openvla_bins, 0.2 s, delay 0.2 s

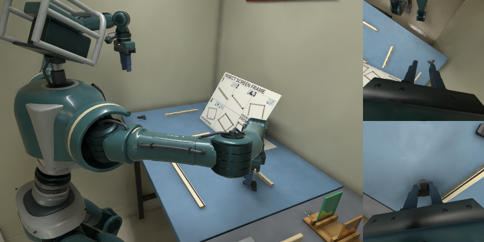R 243 211 856, -2 90 43, 17 -42 89, 27. L -255 -245 1081, -1 90 44, -68 -32 65, 31. Base. Camera 1436, 1 -90 -44

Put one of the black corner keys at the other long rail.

128 131 130 128 128 128 64 128 128 128 128 128 128 72 128 128 128
